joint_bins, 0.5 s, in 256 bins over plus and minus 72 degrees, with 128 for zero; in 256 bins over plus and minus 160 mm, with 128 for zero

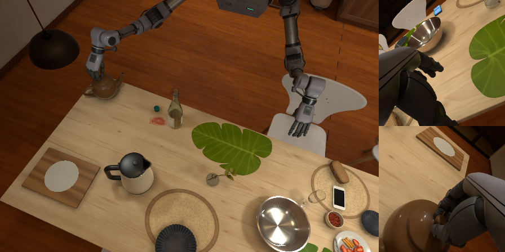R joints 44 40 52 40 -67 -19, 605 -632 147, 1 0 -100, 100 -10 1, 11, tips 15 34 124, 22 61 125, 5 60 125, -12 56 122, -30 57 109. L joints 28 26 95 26 -85 2, 593 425 175, 0 0 -100, -100 0 0, 96, tips 15 12 123, 26 -105 124, 5 -106 125, -16 -106 122, -40 -102 103. Torso joints 384. Base. Camera 1381 38 1250, -49 -9 -87, -28 96 6

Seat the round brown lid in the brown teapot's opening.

128 128 127 128 129 127 0 128 128 128 128 128 128 128 128 128 128 128 128 128 128 128 128 128 128 128 128 128 255 128 128 128 128 128 128 128 128 128 128 128 128 128 128 128 128 128 128 128
